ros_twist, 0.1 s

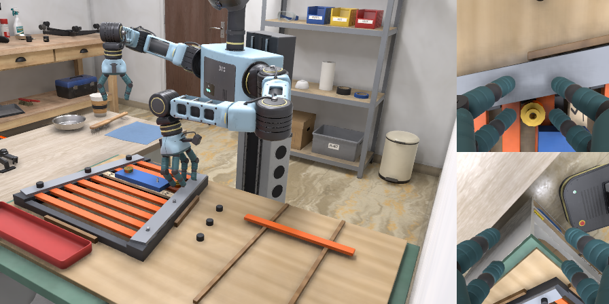R 400 -240 198, 0 0 -100, -94 34 0, 60, tips 19 -38 131, 19 38 131, -19 37 131, -19 -38 131. L 393 247 68, -11 25 -96, 91 43 0, 33, tips 18 25 131, 19 -24 131, -19 -25 131, -19 25 131. Base. Camera 903 1178 587, -54 -75 -38, -82 57 4

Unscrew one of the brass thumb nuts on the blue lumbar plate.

right_twist: {linear: {x: 0.000, y: 0.000, z: 0.000}, angular: {x: 0.00, y: 0.00, z: 0.00}}
right_gripper: {position: 0.060}
right_thumb: {thumb_x: 0.000, thumb_y: 0.000, thumb_z: 0.000}
right_index: {index_x: 0.000, index_y: 0.000, index_z: 0.000}
right_middle: {middle_x: 0.000, middle_y: 0.000, middle_z: 0.000}
right_ring: {ring_x: 0.000, ring_y: 0.000, ring_z: 0.000}
left_twist: {linear: {x: 0.003, y: 0.000, z: -0.014}, angular: {x: 0.00, y: 0.00, z: 0.00}}
left_gripper: {position: 0.033}
left_thumb: {thumb_x: 0.000, thumb_y: 0.000, thumb_z: 0.000}
left_index: {index_x: 0.000, index_y: 0.000, index_z: 0.000}
left_middle: {middle_x: 0.000, middle_y: 0.000, middle_z: 0.000}
left_ring: {ring_x: 0.000, ring_y: 0.000, ring_z: 0.000}
cmd_vel: {linear: {x: 0.000, y: 0.000}, angular: {z: 0.00}}
